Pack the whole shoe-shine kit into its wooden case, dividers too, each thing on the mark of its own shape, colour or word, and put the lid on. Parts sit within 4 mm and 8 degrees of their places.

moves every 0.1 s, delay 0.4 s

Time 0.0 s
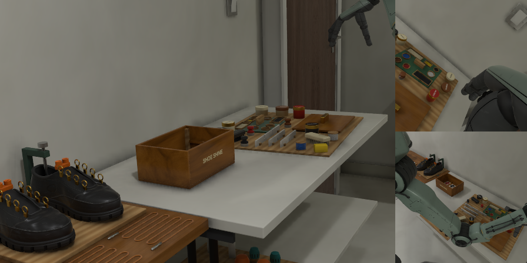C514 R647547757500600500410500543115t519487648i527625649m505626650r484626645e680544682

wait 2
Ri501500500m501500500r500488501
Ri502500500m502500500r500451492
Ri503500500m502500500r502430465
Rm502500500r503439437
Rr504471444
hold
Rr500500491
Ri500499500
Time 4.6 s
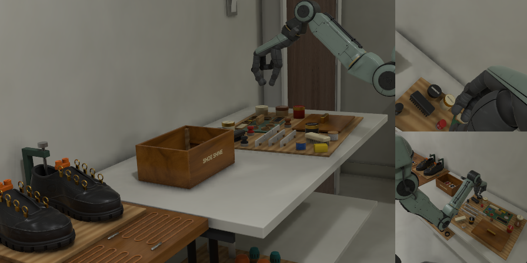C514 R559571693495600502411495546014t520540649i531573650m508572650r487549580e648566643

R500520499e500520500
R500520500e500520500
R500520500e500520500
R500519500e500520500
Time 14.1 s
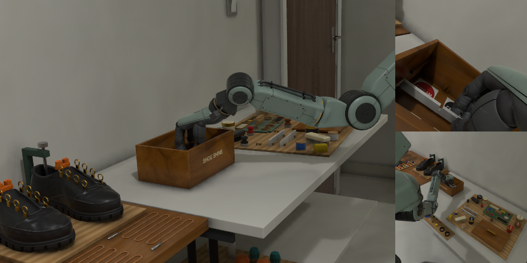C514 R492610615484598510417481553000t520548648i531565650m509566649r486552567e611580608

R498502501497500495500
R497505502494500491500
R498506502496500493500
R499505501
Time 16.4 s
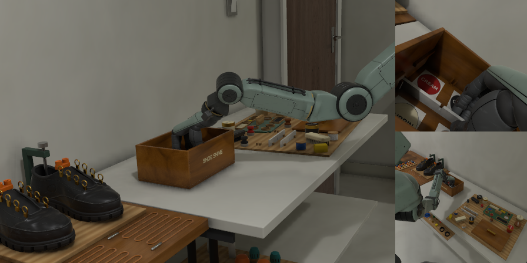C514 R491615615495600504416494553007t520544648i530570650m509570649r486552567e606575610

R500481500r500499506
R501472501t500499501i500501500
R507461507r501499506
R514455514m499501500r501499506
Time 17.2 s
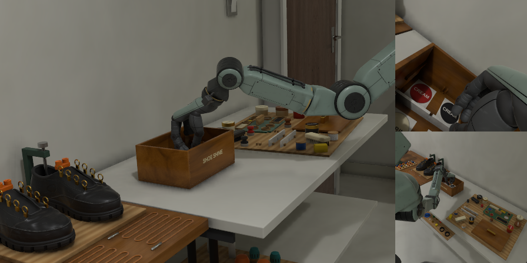C514 R492602616495600504416494553013t520540649i530572650m509572650r486550573e605573610

R545496541500498499500
R545501542500498499500
R545505542500498498500
R545508541
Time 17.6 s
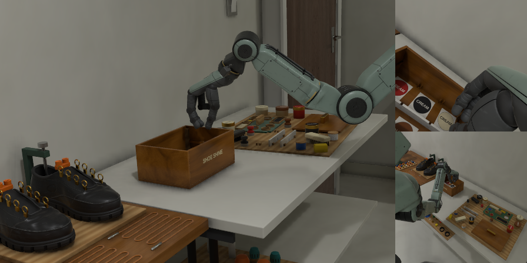C514 R506587628494600503415494552013t520540649i530572650m508572650r487549579e610579616

R544511542500499499500
R544514541500498499500
R544517540
R542519539500499499500
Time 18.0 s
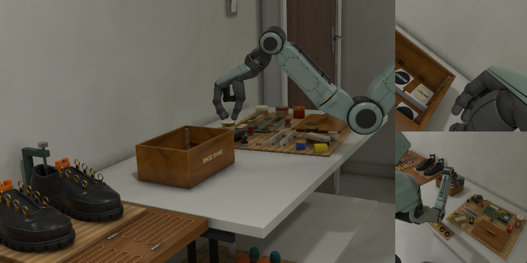C514 R526587646494600503413494549013t520540649i530572650m508572650r487548579e621589626

R538521536500499499500
R533522531500499499500
R523519520
R512515511
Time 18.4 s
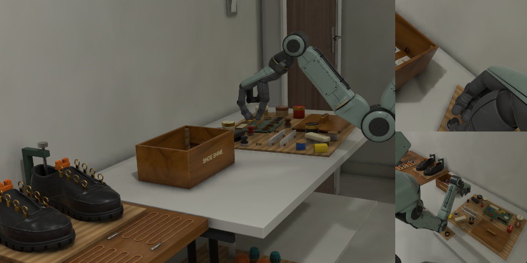C514 R544592661494600502412494547013t520540649i530572650m508572650r487548579e636598633

R505509504
hold
hold
hold
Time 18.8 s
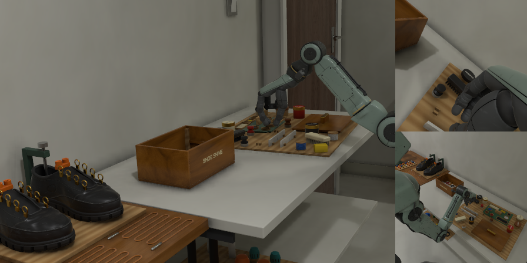C514 R561602676495600502411495546013t520540649i530572650m508572650r487548579e649603636

R500508500500499500500
R499516500
R500519501
R500519500
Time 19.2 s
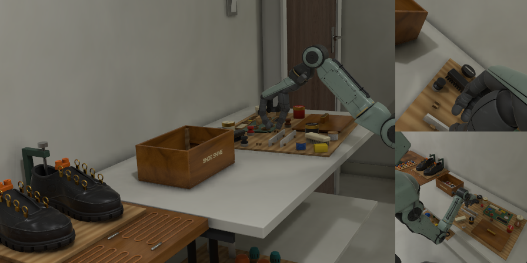C514 R562604677495600502411495546013t520540649i530572650m508572650r487548579e651604635

R500516500
R500511500
R501506500
hold
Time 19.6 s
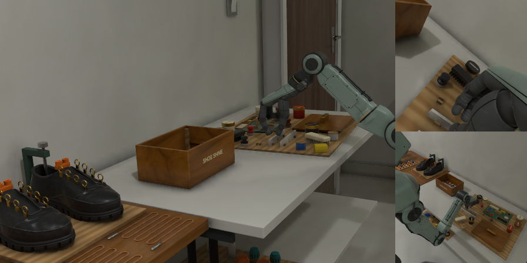C514 R562611677496600502411495545013t520540649i530572650m508572650r487548579e654605634

hold
Rt500503500i500498500m500499500
Rt500506500i500495500m500496500
hold
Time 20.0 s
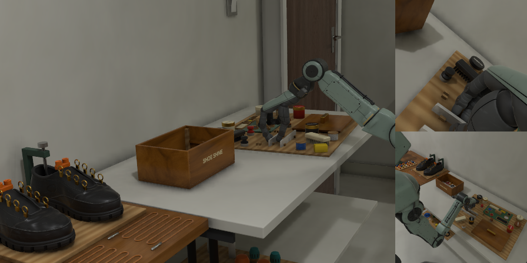C514 R562615677495600502411495545013t520540649i530572650m508572650r487548579e657606633

Rt500506500i500494500m500496500
Rt500505500i500494500m500496500
Rt500500499i500499499m500496500
Rt500502499i500498499m501500500
Rt501513496i499493498m500497498r500500499
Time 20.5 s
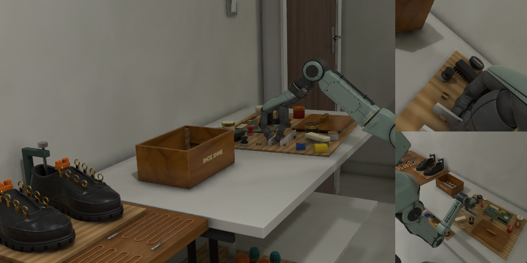C514 R562615677495600502411495545005t520545649i530568650m508569650r487548579e657606632

Rt502524491i498488496m499493495r500500496
Rt503530488i497484494m499488494
R499499500m499488494r500500496
R499495500r500500497
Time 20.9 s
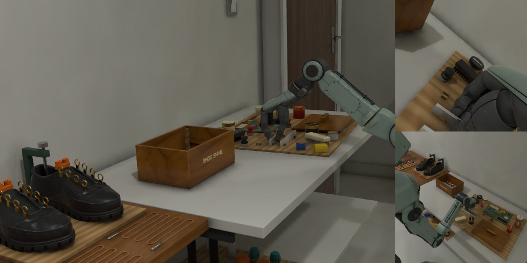C514 R562615677495600502411495545003t520545649i531567650m508567650r487548579e657606633

R499490499r500500497
R497480497500499500500r500501497
R493471492500496500500
R483465481500491500500r500501497
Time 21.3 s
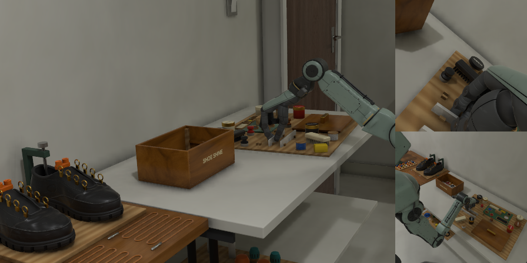C514 R562614677495600502411495545000t520548649i532565651m508566649r487548575e657606633

R474464470500486500500
R467467463500483499500r500501497
R464472460500481499500
R462476458500480500500
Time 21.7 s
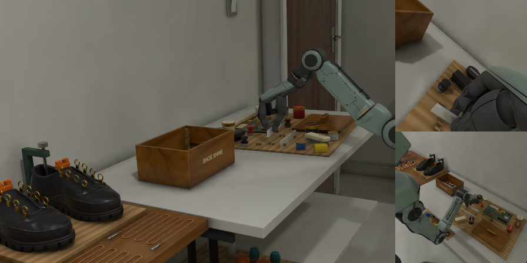C514 R560606676495600502410494543000t520548649i532565650m508566649r487549572e652604635

R461479457499479501500r500502499
R461482456499479501500
R460485456499479500500
R459487455499479500500
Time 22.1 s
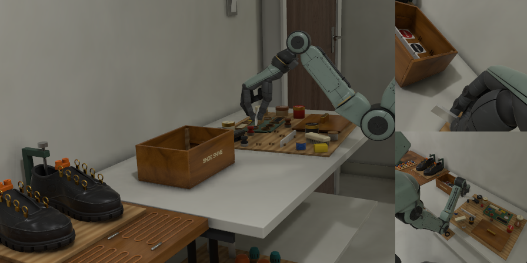C514 R544590658496600502401495516000t520548649i532565650m508566649r487550568e636597637

R459489455499479501500
R459492455500479501500
R460495456500479501500
R463498459499481501500
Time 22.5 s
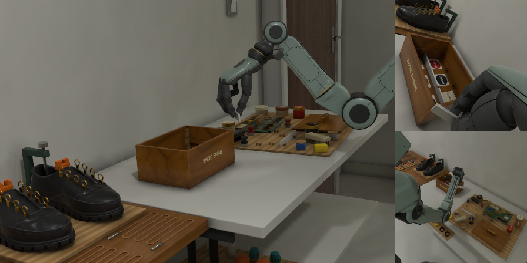C514 R526583639496600500401496483000t520548649i532565650m508566649r487552567e620587635

R466501463499483502500
R469505467499484502500
R473510472499486501500
R476513475499488501500t504528488i495484493
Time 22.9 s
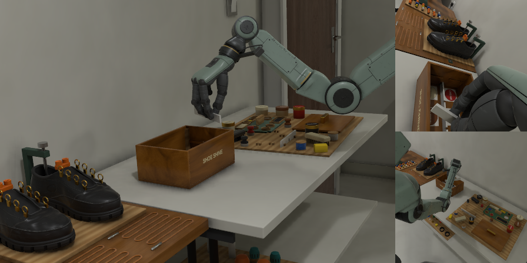C514 R508580619497600499412497453000t520548649i532565650m508566649r487552567e606573630

R483516482499492501500
R491517490499496501500
R496513497
R499505501500500501500
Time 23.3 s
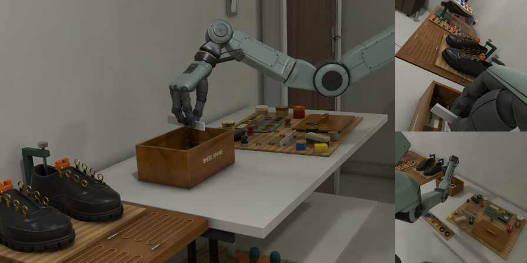C514 R495582605498600497426497433000t520548649i532565650m508566649r487552567e596560625

hold
hold
R501503501498501501500
R501505502496502502500
